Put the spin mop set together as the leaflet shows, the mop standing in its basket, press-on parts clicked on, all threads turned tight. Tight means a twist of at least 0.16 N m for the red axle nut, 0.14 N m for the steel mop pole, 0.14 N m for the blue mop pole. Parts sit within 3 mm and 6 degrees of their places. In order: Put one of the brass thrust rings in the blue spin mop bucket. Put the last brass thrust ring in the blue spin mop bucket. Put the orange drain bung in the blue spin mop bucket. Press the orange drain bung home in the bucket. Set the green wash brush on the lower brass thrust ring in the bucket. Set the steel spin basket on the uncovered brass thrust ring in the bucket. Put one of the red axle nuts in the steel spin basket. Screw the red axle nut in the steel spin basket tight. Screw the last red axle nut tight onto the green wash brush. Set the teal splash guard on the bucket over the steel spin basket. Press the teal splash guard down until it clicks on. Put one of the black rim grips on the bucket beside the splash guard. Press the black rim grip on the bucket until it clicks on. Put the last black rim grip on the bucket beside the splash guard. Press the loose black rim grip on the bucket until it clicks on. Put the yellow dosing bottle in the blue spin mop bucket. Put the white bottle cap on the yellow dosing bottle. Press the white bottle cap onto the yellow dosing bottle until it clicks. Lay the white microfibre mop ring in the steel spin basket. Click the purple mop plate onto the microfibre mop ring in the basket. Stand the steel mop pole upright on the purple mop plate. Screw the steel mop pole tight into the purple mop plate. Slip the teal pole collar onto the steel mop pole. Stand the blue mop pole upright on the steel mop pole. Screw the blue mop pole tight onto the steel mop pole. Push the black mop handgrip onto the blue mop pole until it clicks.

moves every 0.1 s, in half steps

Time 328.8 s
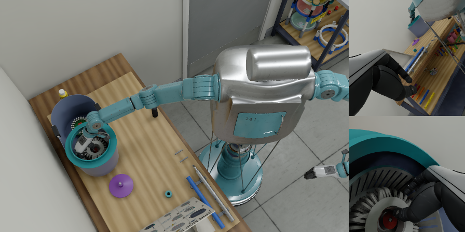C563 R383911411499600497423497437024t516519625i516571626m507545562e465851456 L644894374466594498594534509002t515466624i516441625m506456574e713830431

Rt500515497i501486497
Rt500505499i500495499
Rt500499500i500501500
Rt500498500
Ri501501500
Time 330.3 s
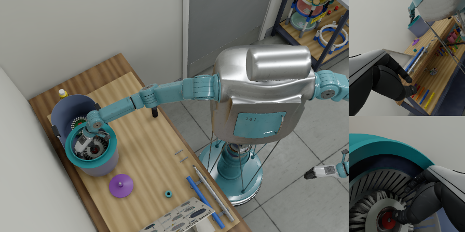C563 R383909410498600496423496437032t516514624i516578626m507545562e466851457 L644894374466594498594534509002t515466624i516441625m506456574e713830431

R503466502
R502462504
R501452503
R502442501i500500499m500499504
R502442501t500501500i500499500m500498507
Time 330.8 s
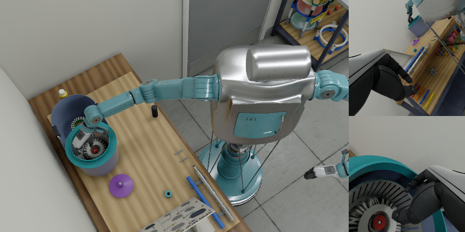C563 R383896411498600496423496437032t516514624i516579625m507544564e465848462 L644894374466594498594534509002t515466624i516441625m506456574e713830431

R502452501m500498508
R502472501t499501500i499499500m500499507
Rm500500505
hold
hold
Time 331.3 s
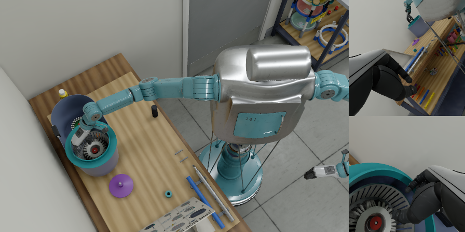C563 R384891411498600496423496437030t515515624i515578625m507543573e465847464 L644894374466594498594534509002t515466624i516441625m506456574e713830431

R500476500m500501501
R501452498
R506442494
R513446487501498498500t500503500i500497500
R532462468501494498500
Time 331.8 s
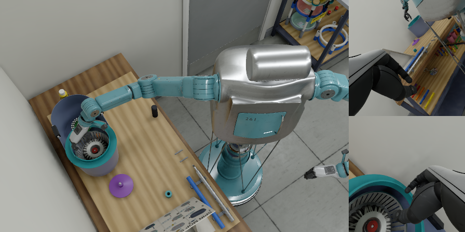C563 R386879409499600496423497436029t515516624i515577625m507544574e464844465 L644894374466594498594534509002t515466624i516441625m506456574e713830431

R553482451503494499500t501509499i501492499m500500498
R571502436503494499500t500501500i500499500m499500500
R579516427500494500500t500507499i501493499m500500499
R579532424500502500500t500498501i500502501m500500501
R575546427501510498500t500498500e515528484
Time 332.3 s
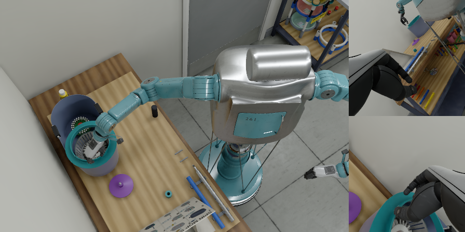C563 R405883391499600498424498435021t515522624i516572625m506544573e467849465 L644894374467594498594534509002t515466624i516441625m506456574e713830431

R569562432501516498500
R562576440501520498500
R552588452501520498500
R541598469501516498500
R530604483500510500500
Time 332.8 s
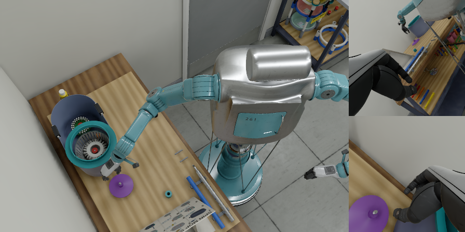C563 R419905379500600500415500447025t515519624i515574626m506544574e474859457 L644894374467594498594534509002t515466624i516441625m506456574e713830431

R524600492500506500500
R517582496500504500500
R513560499
R507534500500502500500
hold
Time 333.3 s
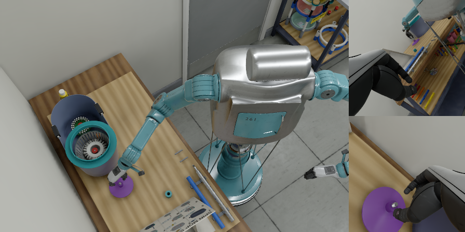C563 R423922378500600500413500450025t515519624i515574626m506544574e481866453 L644894374466594498594534509002t515466624i516441625m506456574e713830431

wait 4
R497500501
hold
hold
hold
R502516501
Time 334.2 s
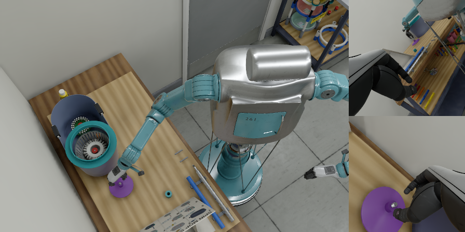C563 R423922378500600500413500450025t515519624i515574626m506544574e481866453 L644894374466594498594534509002t515466624i516441625m506456574e713830431

R503534502
R503538502
R503532499t500502500i500498500
R501530498498500499500t500505500i500495499
R500528500t500502500i500498500
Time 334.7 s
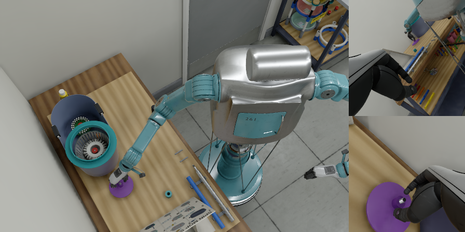C563 R423930378500600500413500450022t515520624i515572626m506544574e483868451 L644894374466594498594534509002t515466624i516441625m506456574e713830431

R500518500t500505499i500495499
Rt500499500i500501500
hold
hold
Rt500504500i500496500
Ri500496500
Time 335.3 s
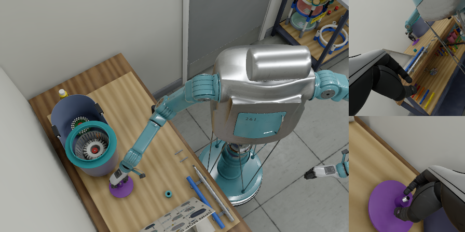C563 R423933378500600499413500450020t515522624i516571625m506544574e483868450 L644894374466594498594534509002t515466624i516441625m506456574e713830431

hold
Rt500503500i500496500
Rt500503500
Ri500496500
Rt499500500i499500500
Rt500504499i500495499
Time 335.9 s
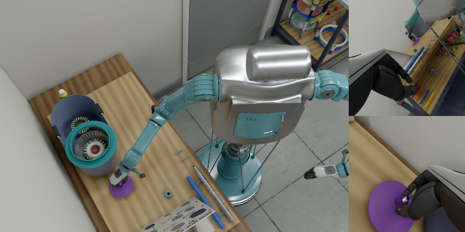C563 R423933378500600500413500450013t515527624i515566625m506544574e483868450 L644894374466594498594534509002t515466624i516441625m506456574e713830431

Rt500510498i501490497m500500497
Rt501515496i502485495
Rm500500497
Rt501515496i502486496m500500497
Rm500500497
Rm500500497
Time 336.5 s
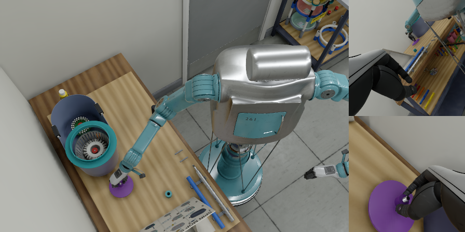C563 R423933378500600500413500450010t515529624i515564625m507544569e483868450 L644894374466594498594534509002t515466624i516441625m506456574e713830431

Rm500500497
R500486500
R500464500m500500497
R503444495e483486515
R506432487m500500497e481486512
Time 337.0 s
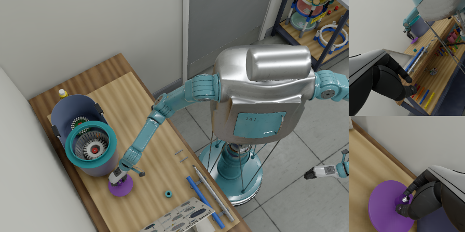C563 R424924377500600500413500450010t515529624i515564625m507544565e482867452 L644894374466594498594534509002t515466624i516441625m506456574e713830431

R512422474
R517412459
R523404448
R524400444
R524398447
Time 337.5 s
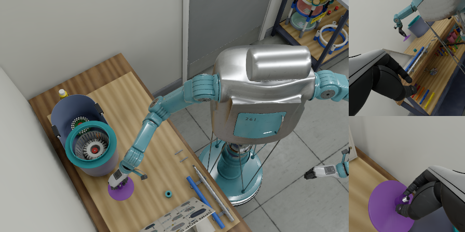C563 R429900365500600499413500450010t515529624i515564625m507544563e476864447 L644894374467594498594534509002t515466624i516441625m506456574e713830431

R524398447
R525400445500504500500
R524400444498506499500e468468430
R524402444498508499500e469462426
R523406448501512498500
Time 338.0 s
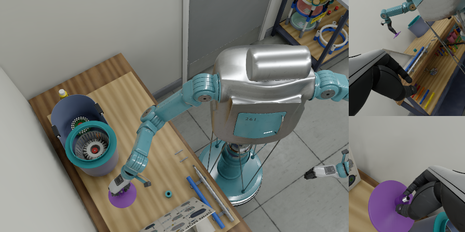C563 R436873351500600499411500455010t515529624i515564625m507544563e468857430 L644894374467594498594534509002t515466624i516441625m506456574e713830431

R522420455500512500500
R518436464500510500500
R512458477500506500500
R504480490
hold
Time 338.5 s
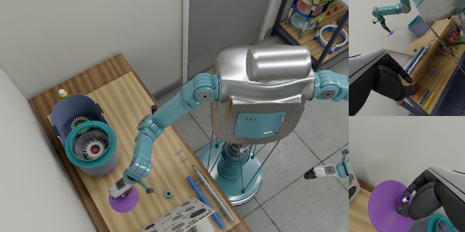C563 R439861344500600499408500461010t515529624i515564625m507544563e466850417 L644894374466594498594534509002t515466624i516441625m506456574e713830431

hold
hold
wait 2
R503502499
hold
R501500498
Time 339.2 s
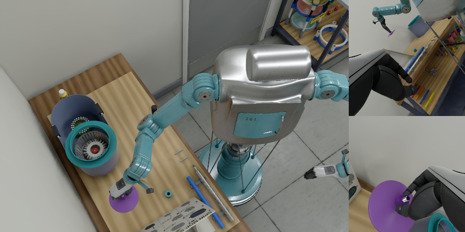C563 R439861344500600499408500460010t515529624i515564625m507544563e466851417 L644894374466594498594534509002t515466624i516441625m506456574e713830431

hold
hold
B499499499
B492495489
B481487472
B471480457
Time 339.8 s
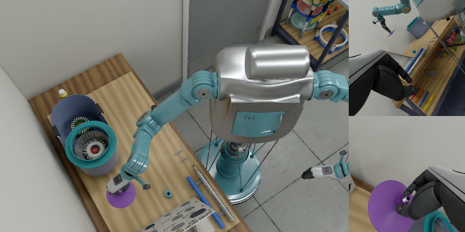C563 R433861352500600500407499464010t515529624i515564625m507544563e462850425 L639894374466594500594534505002t515466624i516441625m506456574e710830430

B467477451
B470479455
B480485468
R507498493500500500500 B491493485
B492493487
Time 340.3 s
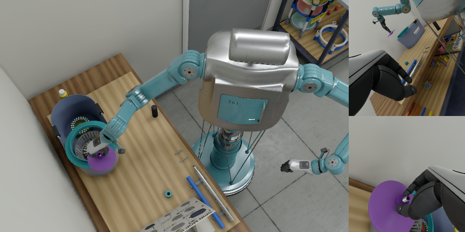C563 R411861389500600498403500477010t515529624i515564625m507544563e451851455 L618894382467594504594533492002t515466624i516441625m506456574e697830426

R503500495 B484485473
B475475457
B471471451
B474475457
B483484472
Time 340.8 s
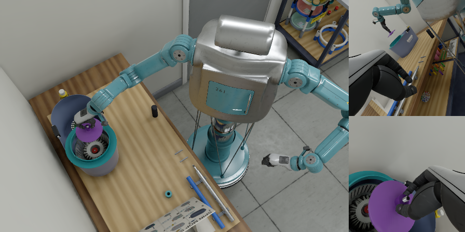C563 R392862427500600498400500492010t515529624i515564625m507544563e442851487 L596893390468594508592533478002t515466624i516441625m506456574e681830422

hold
hold
hold
hold
hold
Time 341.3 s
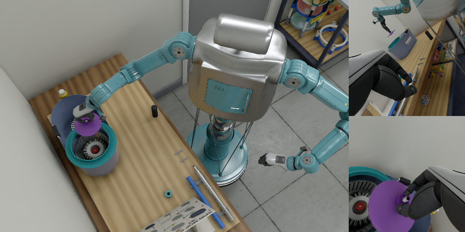C563 R391861430500600499400500493010t515529624i515564625m507544563e441851490 L595894390468594509591534477002t515466624i516441625m506456574e679830422

hold
hold
R500514481500496500500
R501530465500492500500
R502540452500490500500
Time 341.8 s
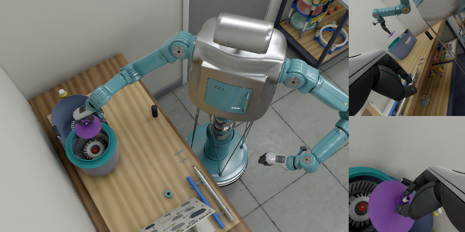C563 R391864427500600499400500490010t515529624i515564625m507544563e442851489 L594894391468594509591534477002t515466624i516441625m506456574e679830422

R502544444502490501500
R504546453502490501500
R503540469500492500500
R501524484
hold
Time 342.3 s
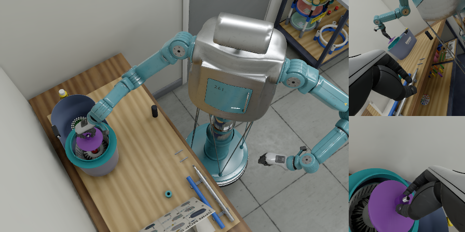C563 R392875417500600500401500483010t515529624i515564625m507544563e444854483 L594894391468594509591534477002t515466624i516441625m506456574e679830422

R500500500
hold
R500502500
R500520500
R500540500
R499550502
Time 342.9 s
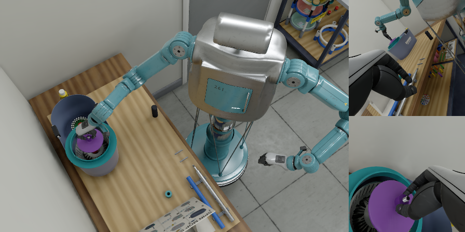C563 R392879417500600500401500483010t515529624i515564625m507544563e445855484 L594894391468594509591534477002t515466624i516441625m506456574e679830422

R500550500
R502550501
R500550500
R500550500497500501500
R500550500
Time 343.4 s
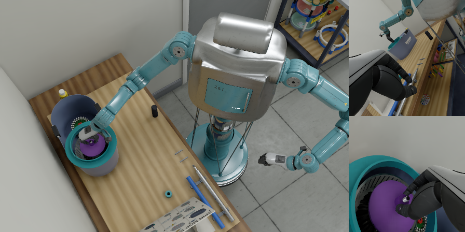C563 R392893417500600499401500483010t515529624i515564625m507544563e449859486 L594894391468594509591534477002t515466624i516441625m506456574e679830422

R500546500
R500544500
R500540500
R500532500
R500518500
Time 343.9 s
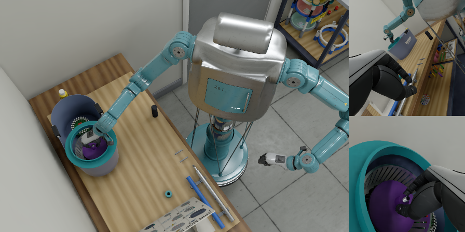C563 R392904417500600499401500483010t515529624i515564625m507544563e452862486 L594894391468594509591534477002t515466624i516441625m506456574e679830422

hold
hold
R499500497
R498500496
R496500495
R495502497
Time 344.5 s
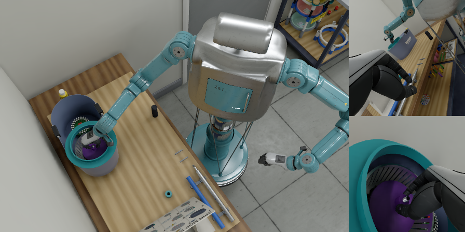C563 R391905416500600499401500483010t515529624i515564625m507544563e452862485 L594894391468594509591534477002t515466624i516441625m506456574e679830422

R497508498
R498514499
R500520500
R500526500
R500532500
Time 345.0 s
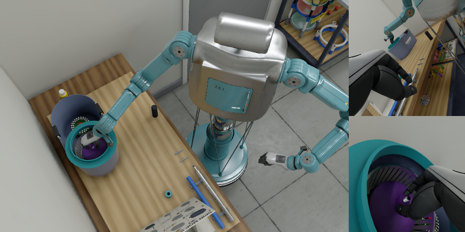C563 R391906416499600498401499483010t514528624i515563625m507544563e452862484 L595894391467594509591534477002t515466624i516441625m506456574e679830422

R500534500
R501532503
hold
hold
hold
R501536503
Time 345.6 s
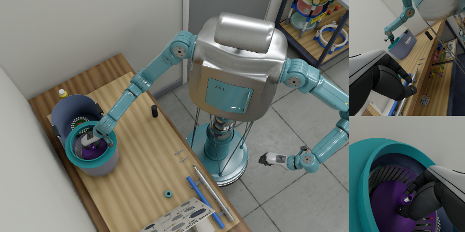C563 R391906416499600498401499483011t514528624i515563625m507544563e452862484 L595894391467594509591534477002t515466624i516441625m506456574e679830422

R501540503
R501540503
hold
hold
R501530503
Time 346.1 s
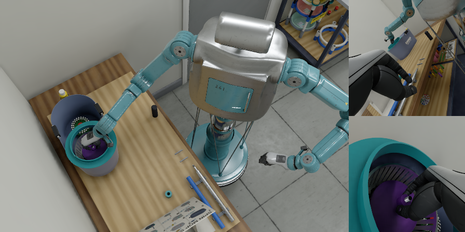C563 R391907416499600497401499483011t514527624i515563624m507544563e452862484 L595894391467594509591534477002t515466624i516441625m506456574e679830422

R501518503
R501508503e496498507
R502498501
R502496501
hold
hold
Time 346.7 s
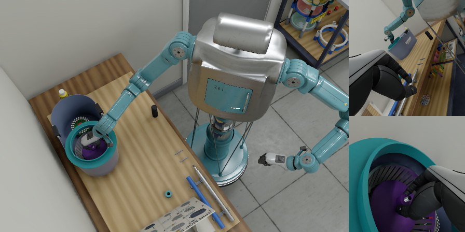C563 R391906416500600499401500483010t515528624i515563625m507544563e452861485 L594894391468594509591534477002t515466624i516441625m506456574e679830422

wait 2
Rt501507498i501493498
Rt500501500i500499500
Rt500499500i500501500
Rt500499500i500502500
Rt500498500i500502500
Rt500498500i500503500
Rt500495500i500505500m500499504
Rt501497500i500505500m500500506
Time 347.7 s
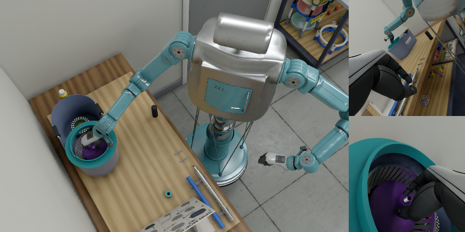C563 R391906416500600499401500483018t514523624i515569625m507543565e452861485 L594894391468594509591534477002t515466624i516441625m506456574e679830422

Rm499501507
Rm499500506
Rm500500505
hold
R500492500m500500502
